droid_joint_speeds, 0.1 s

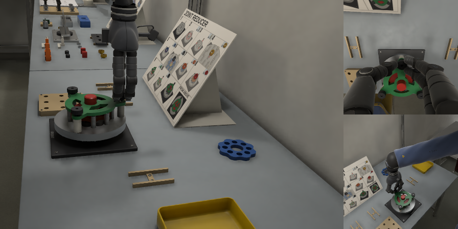R joints -5 144 -1 121 -50 40 -111, 560 -502 120, 0 0 -100, -35 -94 0, 15, tips 0 -19 176, 15 17 178, -15 19 178. Torso joints 410. Base. Camera 140 -1259 450, 56 72 -41, 81 -58 8

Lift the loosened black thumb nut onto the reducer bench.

[0.03, 0.14, -0.14, 0.03, 0.22, 0.03, -1.73, 1.00, 0.000, 0.000, 0.000, 0.000, 0.000, 0.000, 0.000, 0.000, 0.000, 0.000, 0.000, 0.000, 0.00]
